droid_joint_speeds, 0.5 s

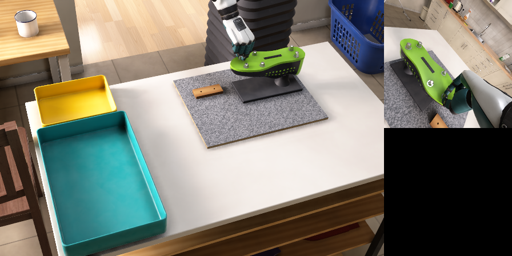R joints 24 37 93 44 -80 -10, 531 -414 1011, -1 0 -100, 97 23 -1, 0, tips 14 36 124, 16 57 126, 7 44 67, -10 41 59, -21 40 54. Torso joints 442. Base. Camera 1706 -1241 2097, -62 34 -71, 45 89 4

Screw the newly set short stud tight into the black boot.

[0.18, -0.65, -0.18, -1.74, -0.43, 1.65, 1.00, 0.000, 0.000, 0.000, 0.000, 0.000, 0.000, 0.000, 0.000, -0.004, 0.000, 0.001, -0.002, -0.001, 0.003, -0.004, 0.000, 0.000, 0.000, 0.000]
